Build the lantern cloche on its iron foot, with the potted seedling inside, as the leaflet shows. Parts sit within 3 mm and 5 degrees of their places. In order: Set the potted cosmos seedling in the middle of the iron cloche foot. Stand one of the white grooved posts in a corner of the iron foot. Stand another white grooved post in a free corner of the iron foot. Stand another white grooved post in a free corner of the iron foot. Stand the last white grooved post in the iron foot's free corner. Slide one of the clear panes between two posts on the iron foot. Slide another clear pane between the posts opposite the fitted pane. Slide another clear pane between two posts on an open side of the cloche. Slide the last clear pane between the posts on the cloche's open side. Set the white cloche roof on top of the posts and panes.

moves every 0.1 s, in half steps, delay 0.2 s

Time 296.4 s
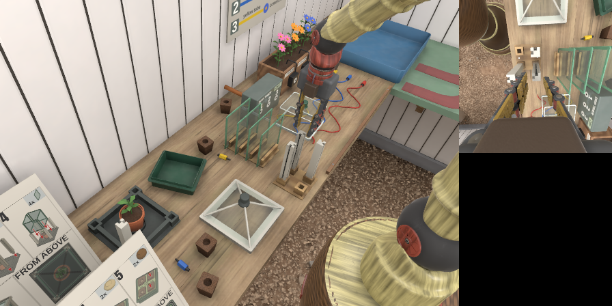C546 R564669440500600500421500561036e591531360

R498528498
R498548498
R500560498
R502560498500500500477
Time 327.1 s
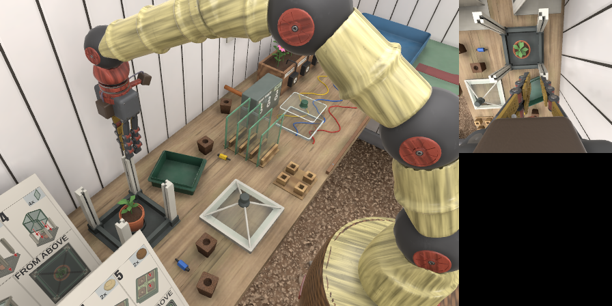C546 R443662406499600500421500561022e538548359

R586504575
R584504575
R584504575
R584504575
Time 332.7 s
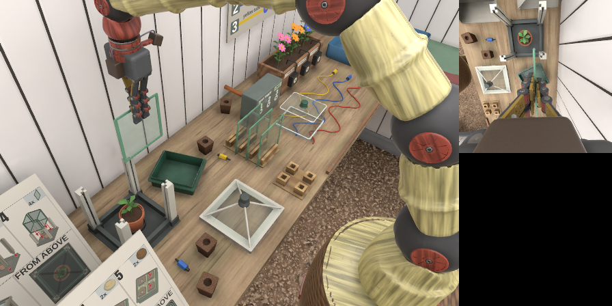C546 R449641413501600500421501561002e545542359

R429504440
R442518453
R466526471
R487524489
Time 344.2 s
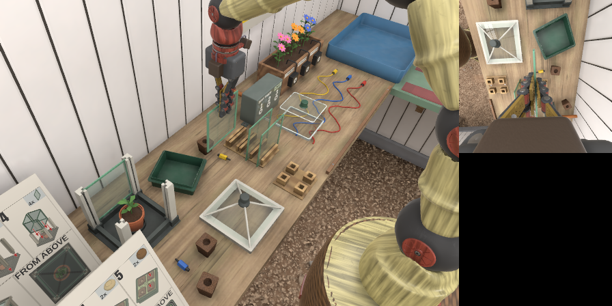C546 R502653436501600501421500561002e569534362

R437464407
R437466407
R437468407
R437470409
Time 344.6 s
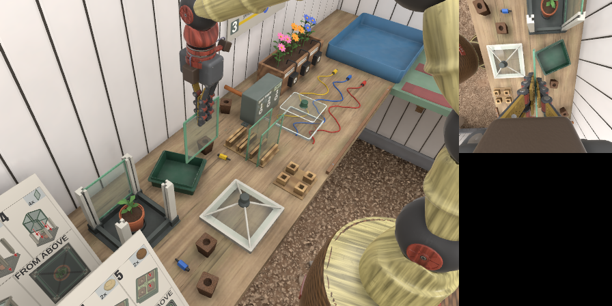C546 R488645417501600501421500561002e568531352

R437474407
R436480404
R435488406
R439496409
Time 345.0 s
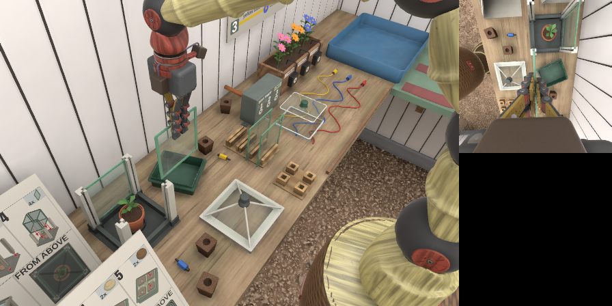C546 R475639398501600501421500561002e566530345

R448510422
R459522436
R475528460
R490526481
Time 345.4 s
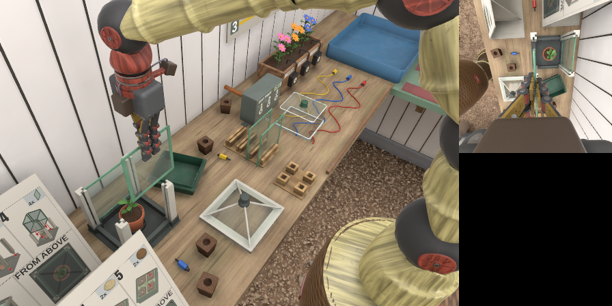C546 R461638379501600501421500561002e560531341

R500516496
hold
hold
hold
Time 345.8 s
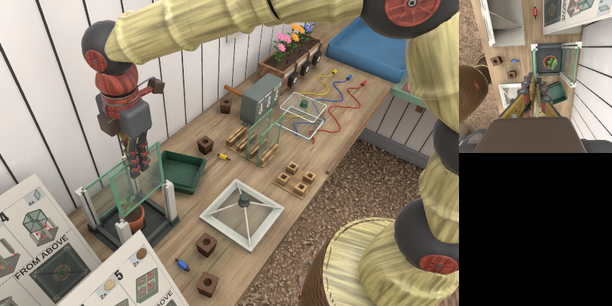C546 R457644374501600500421500561002e556533340

hold
hold
R504500502
R504500504
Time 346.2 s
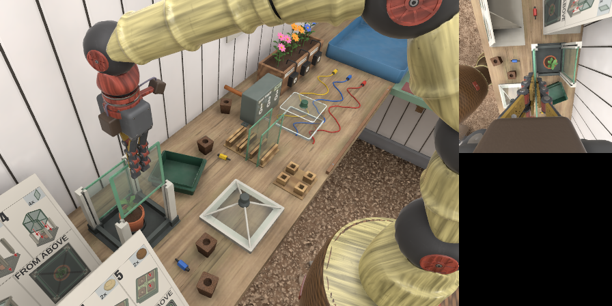C546 R457643374500600500421500561002e556532340

hold
hold
hold
R504508500
R504516502498500500500
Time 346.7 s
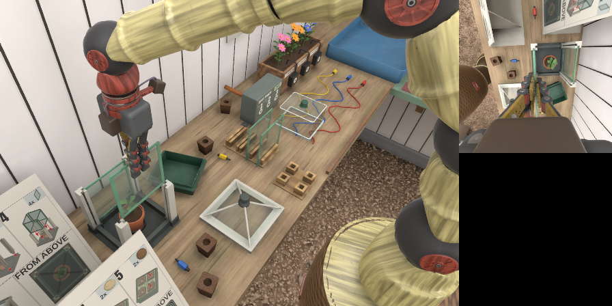C546 R457644374500600500421500561002e556533340

R504518502
R504512502
R506510500
R506510498
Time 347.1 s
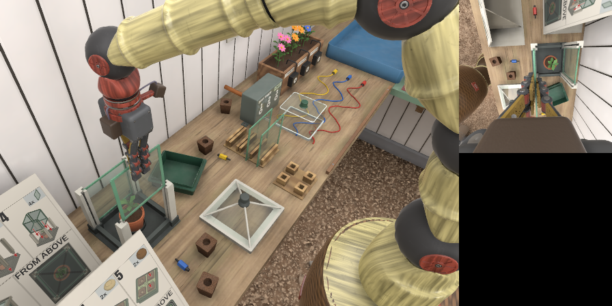C546 R457647374501600499421501561002e555533341

hold
hold
hold
hold
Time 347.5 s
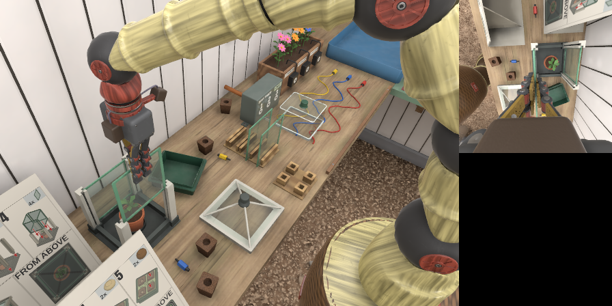C546 R458648374501600499421501561002e555534341

R502516502
R502536502
R504564500
R502582500
R504592500
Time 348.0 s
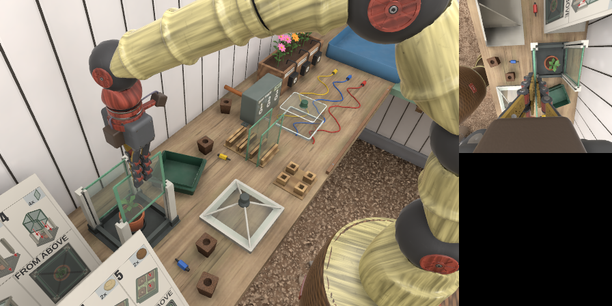C546 R458654374501600499421501561002e553535341

R504588500
R506578500
R504566500
R504552500
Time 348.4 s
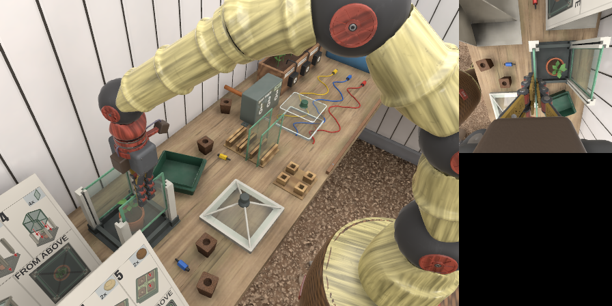C546 R457673374501600499421501561002e546541344

R504538500
R504524500
R504514500500500500514
hold
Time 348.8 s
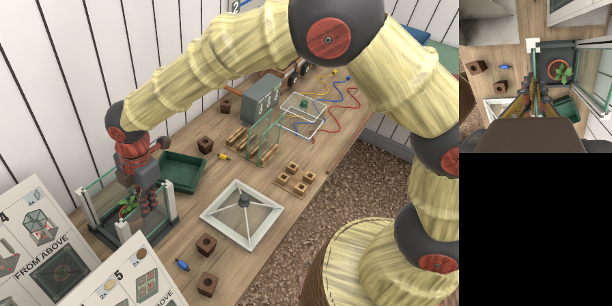C546 R458683374501600499421501561002e541545345

hold
R504502500
hold
hold
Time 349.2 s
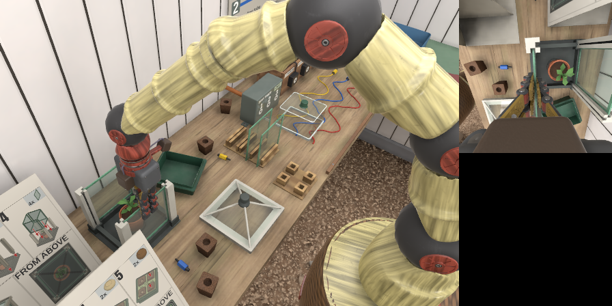C546 R458684374501600499421501561007e540546346

hold
hold
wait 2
R504480500
R504460500500500502503
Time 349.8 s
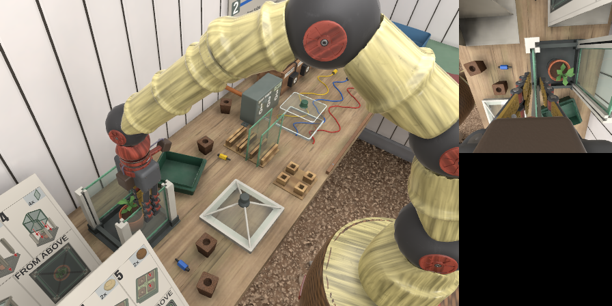C546 R458684374501600499421501561020e540546346

R504444500500500502503
R506442502500500500503
R513444511500500500503
R524452524
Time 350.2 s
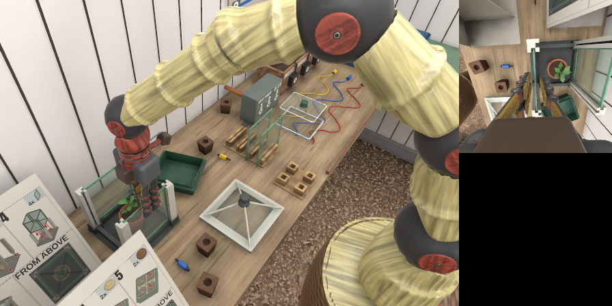C546 R458678374500600499421501561020e544543345

R547460544
R565466562
R578476575
R584484579
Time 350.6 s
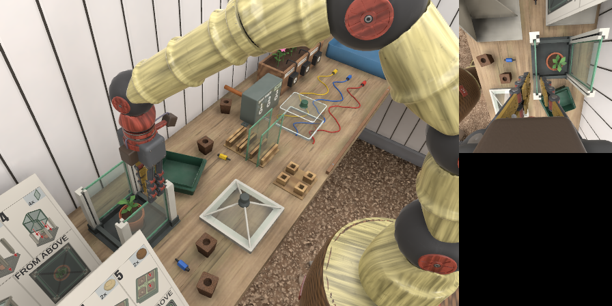C546 R463667379500600499421500561023e551538345

R586492581
R586498581502500498500
R584500581
R586502579
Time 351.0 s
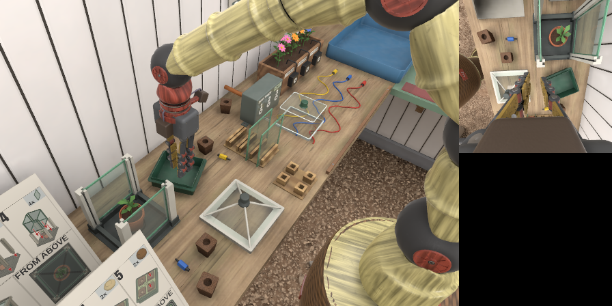C546 R479663395499600499421500561023e562534348

R586502579
R586504579
R586504581
R588506579
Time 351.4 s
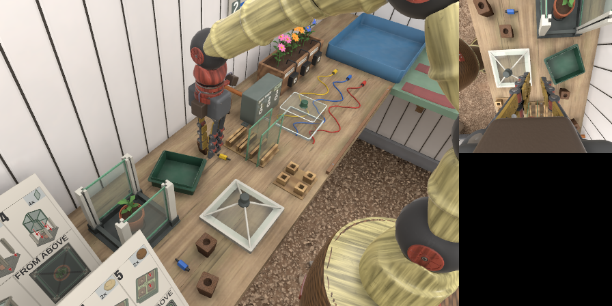C546 R497663412500600499421500561023e569533353

R588506579
R586506577
R586508577
R586510577
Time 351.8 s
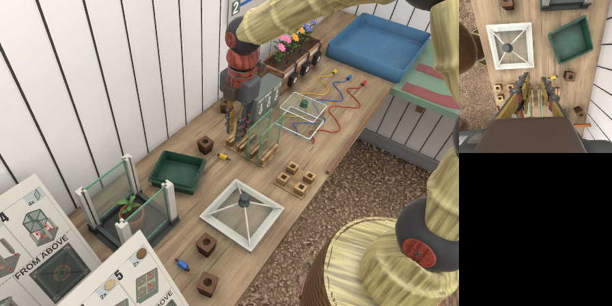C546 R515664429500600499421500561023e574533359

R586516575
R582520573
R571530560
R556536547
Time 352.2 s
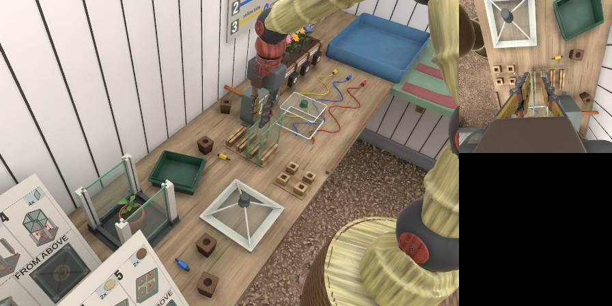C546 R533666445499600499421500561023e579535367

R534536527
R517530511
R506518502
hold
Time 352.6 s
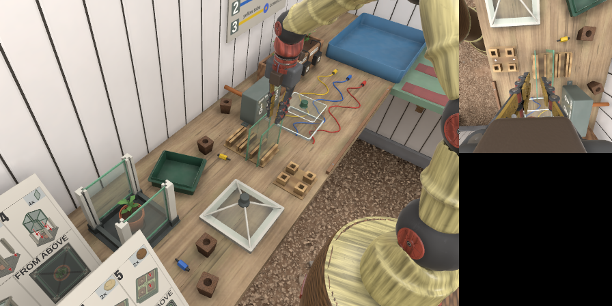C546 R545673456500600499421500561023e581539375

R502500498502500500500
hold
hold
hold
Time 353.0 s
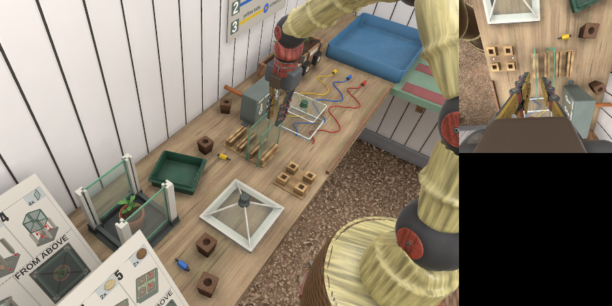C546 R545675456500600499421500561023e581540376

hold
R502500496
R502500494
hold
hold
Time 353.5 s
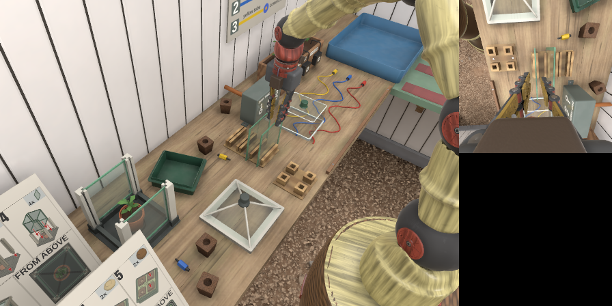C546 R545675456500600500421500561023e581540376

hold
R500518498
R498536500
R498554500
R500556500500500500477
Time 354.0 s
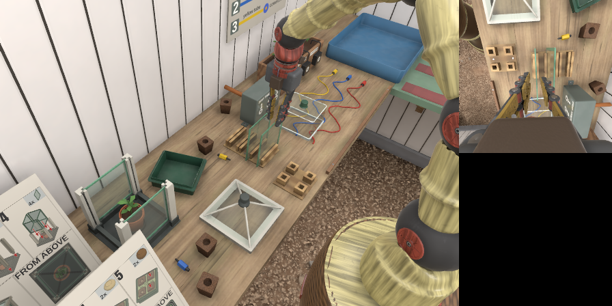C546 R545675456500600500421500561023e581540377

R502550496
R502534496
R502516496
R504504496
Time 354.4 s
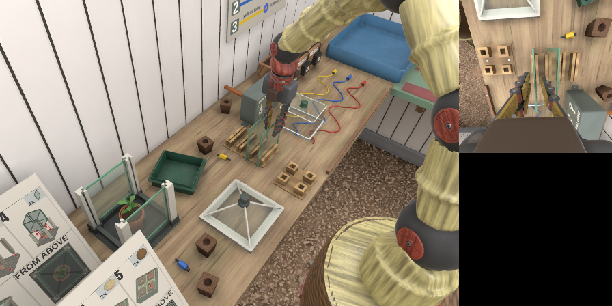C546 R544687457500600499421501561023e578545382

hold
hold
hold
hold
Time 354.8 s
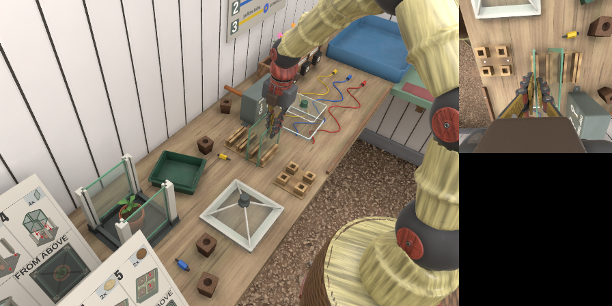C546 R545690456500600500421500561003e578546383

hold
R502480498
R502460498
R500440496502502500500
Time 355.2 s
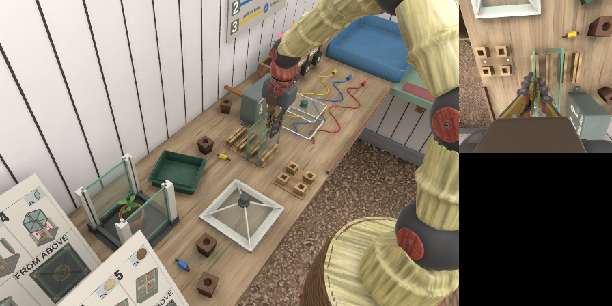C546 R545690456500600499421500561002e578546383

R499434492500506500500
R485426483500514500500
R470426471498522500500
R451428458500530500500
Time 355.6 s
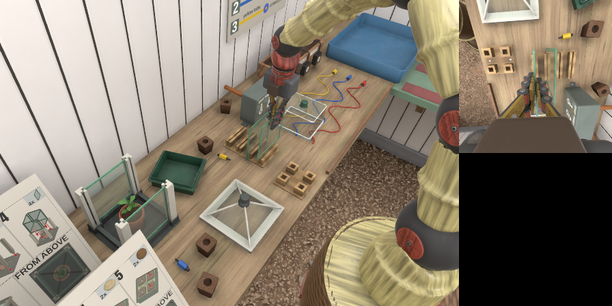C546 R544679456500600500422500563002e580541377

R440436447500534502500
R434444444498536502500
R434450446498536502500
R434456448498536502500
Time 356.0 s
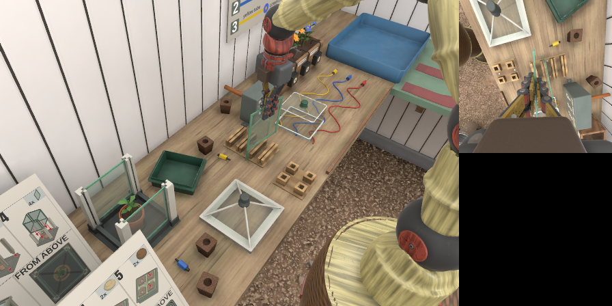C546 R534664448500600501436500577002e580535367

R434458448498536502500
R434462450498538502500
R434464452500538502500
R433466454500536502500
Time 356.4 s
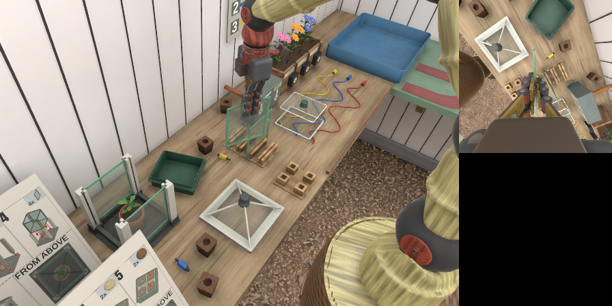C546 R520654438500600500459500591002e577531359

R432466454500536502500
R432468454498536502500
R432470454498536502500
R429472456500538502500
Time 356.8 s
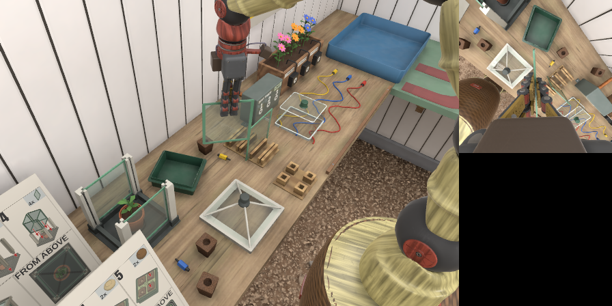C546 R505647428500600501485499599002e574530354

R429472456500538502500
R425474456498536502500
R423476456498536502500
R422480453500536502500
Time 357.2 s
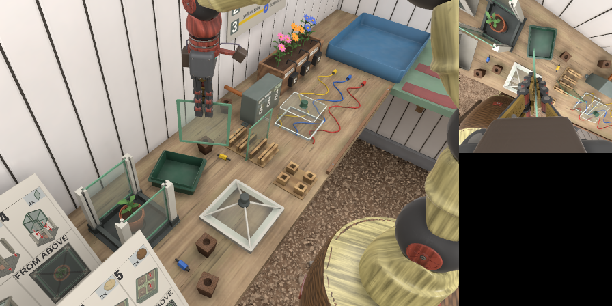C546 R489641419500600501513499599002e570530352

R418484453500536502500
R416494451500536502500
R418504451500534502500
R431518458498528502500
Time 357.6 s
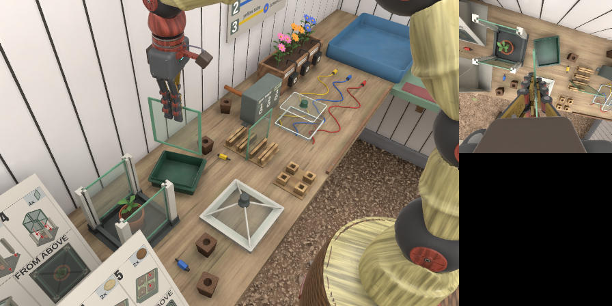C546 R472636410501600500539499592002e561532351

R448530468498522502500
R471534482500516502500
R491528491500510502500
R502514498
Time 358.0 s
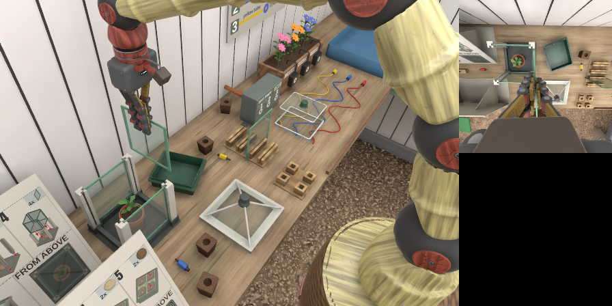C546 R456640401501600500557500582002e551537351

R506502500500502502500
hold
hold
R500508500
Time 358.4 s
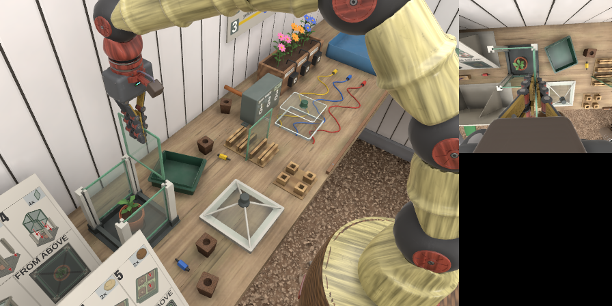C546 R454644400500600500561500579002e550538351

R500516500500500498500
R502518500
R502514500
R504510498
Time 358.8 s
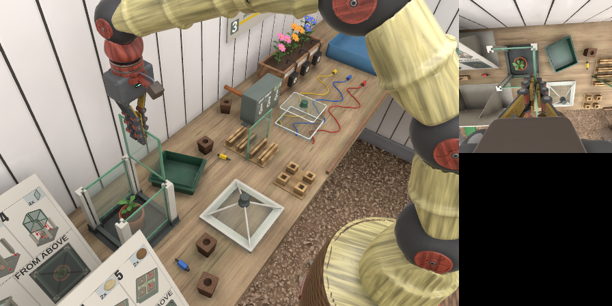C546 R454645400500600500561500579002e549538352

R504508498
R504504498
hold
hold
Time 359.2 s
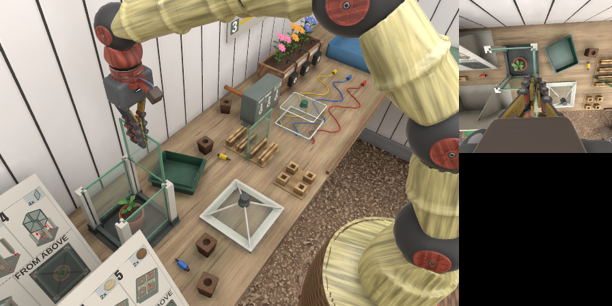C546 R454648400501600500561500579002e548539352

hold
R504516500
R504536500
R504564500
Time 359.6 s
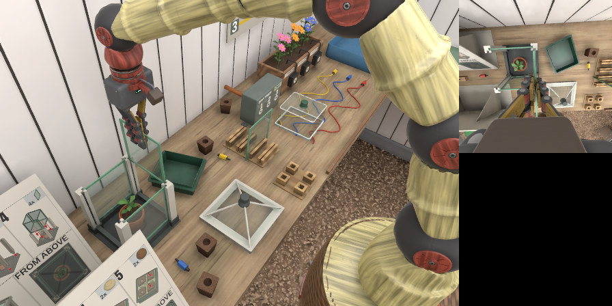C546 R454648400501600500561500579002e548539352

R502584500
R502592498
R504590498
R504578498
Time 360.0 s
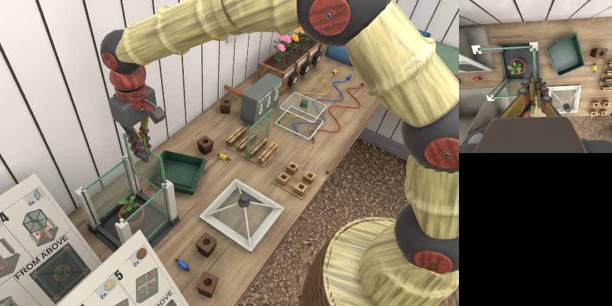C546 R454663400501600500561499579002e544543354

R504566498
R504550498
R504536500
R504524500
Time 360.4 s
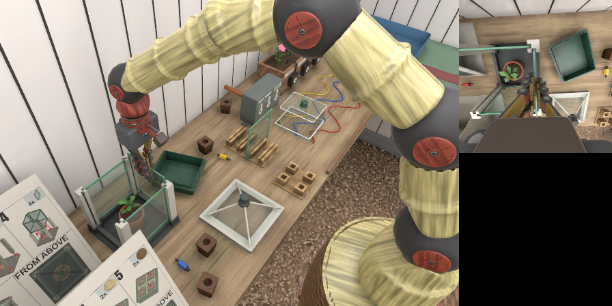C546 R454679400501600500561499579002e539549357

R502514500500500500514
hold
hold
hold
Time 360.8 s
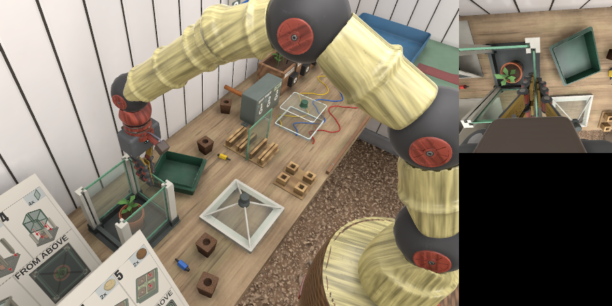C546 R454684400501600500561499579002e537552358

hold
hold
hold
hold
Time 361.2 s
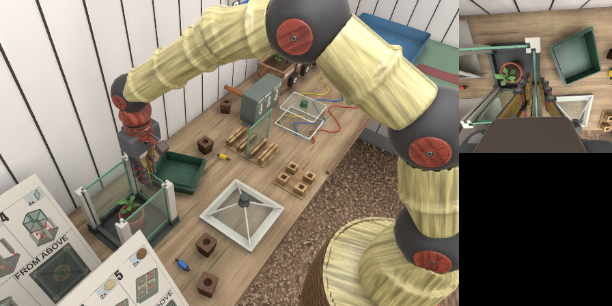C546 R454684400501600500561499579018e536552358

hold
hold
R504480498
R504462498500500502503
R502442500
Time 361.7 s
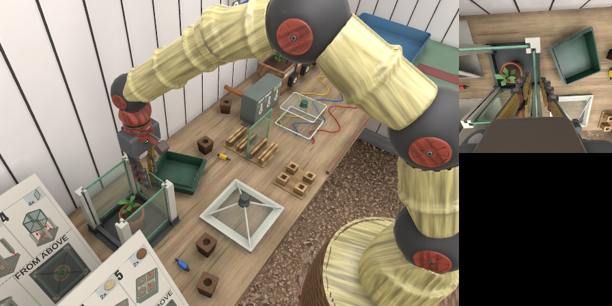C546 R454684400501600500561499579020e536552358

R506438500500498500500
R515434509500490500500
R528438520498480498503
R549442538500472500500
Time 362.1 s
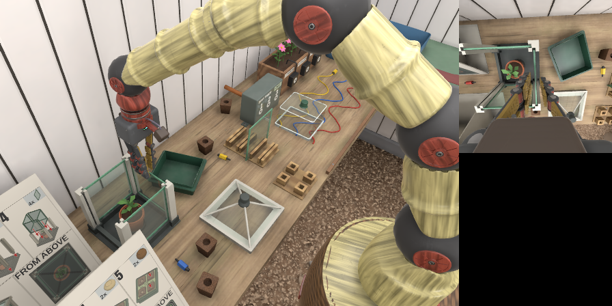C546 R455672400500600500560500580020e541547356

R566452550500468500500
R578464557500464500500
R578474557500462498500
R576486556500462498500
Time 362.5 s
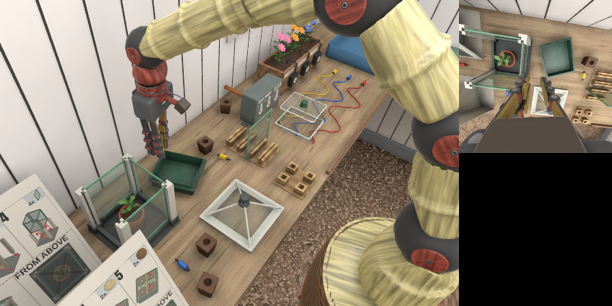C546 R465661408500600500542500591023e550541356

R572492554500464498500
R570496552502464498500
R568496550502462498500
R570500548500462498500
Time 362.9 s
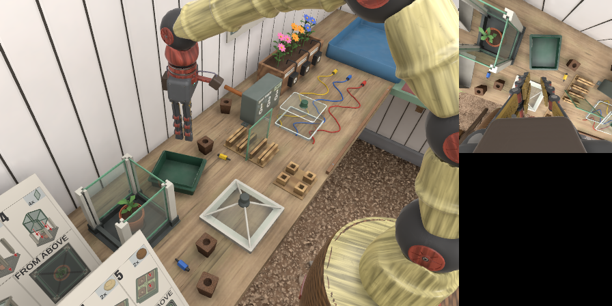C546 R481657420500600499516501599023e558537359

R568500550500464500500
R568502548502464500500
R568504548502462500500
R568506548502462498500
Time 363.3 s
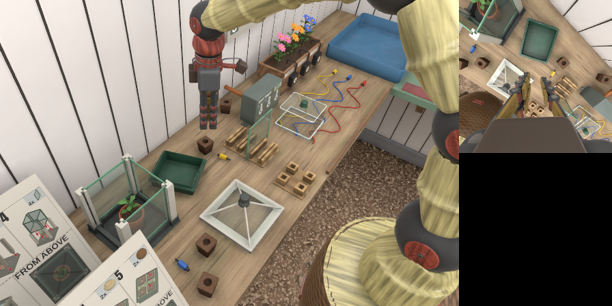C546 R493658430500600499492501600023e565536362

R568506550502462498500
R568510550500462498500
R570512550500464498500
R572518550502464500500
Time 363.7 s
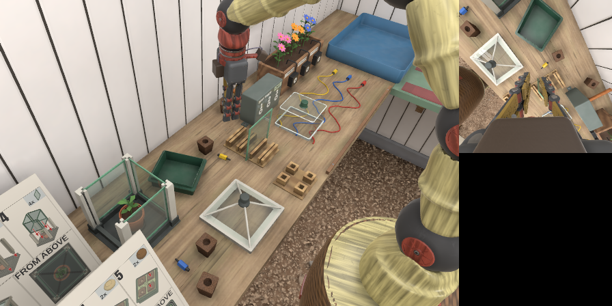C546 R509659442500600500461500592023e570536365

R574520552502462500500
R574528552502462498500
R570536552502466498500
R559544543500470498500
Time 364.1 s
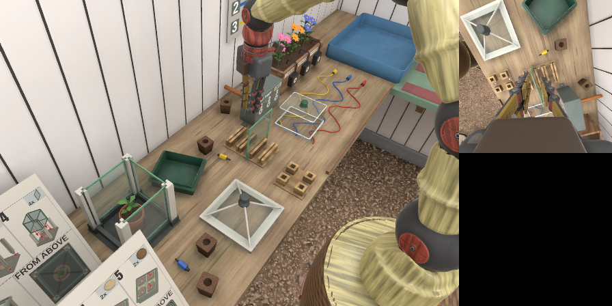C546 R524663453499600500438500578023e574537371

R544548532500476500500
R525542516502482500500
R512530505502490500500
R504514498
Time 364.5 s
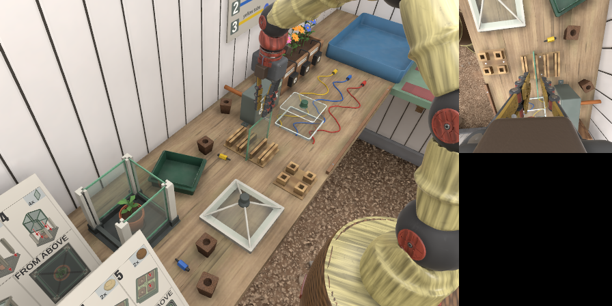C546 R536672462500600499423500564023e576542380

R502506496502498500500
hold
hold
R500516500
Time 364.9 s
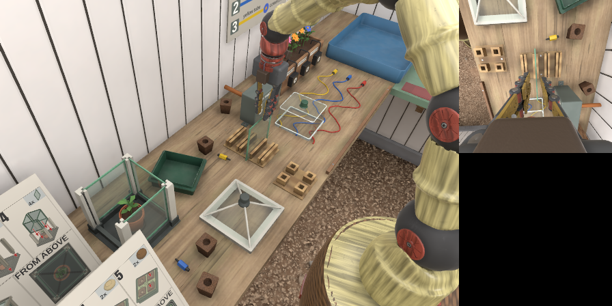C546 R536675463500600500421500561023e576543381

R498536500
R498554500
R500556500500500500477
R502548496
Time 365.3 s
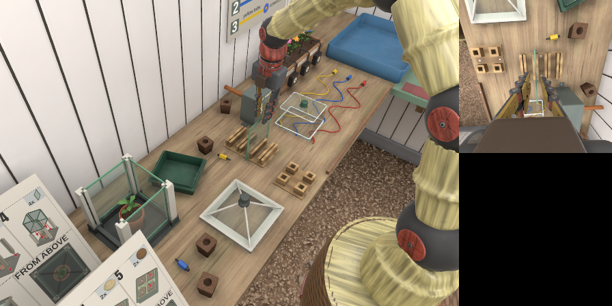C546 R536679463500600500421500561023e575545383

R504534494
R504516496
hold
hold
